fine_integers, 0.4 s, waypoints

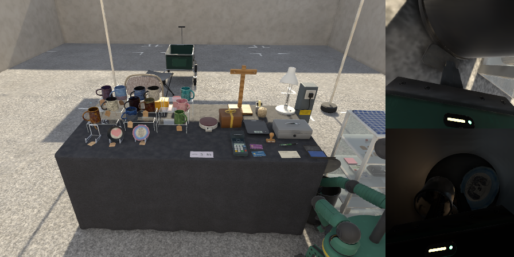R 624 -199 90, 3 -1 -100, -34 -94 0, 28. L 435 -176 31, 40 -47 -79, -8 -87 48, 0. Base. Camera -477 1239 1743, 82 -27 -51, -31 -95 0
62447,-19942,9044,30890,-5352,545,2777,43484,-17619,3096,25723,326,5703,0,0,0,0

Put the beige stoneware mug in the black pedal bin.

59770,-21012,24524,30767,-5320,1451,2777,43447,-17615,2757,25750,337,5669,40,1,12,0
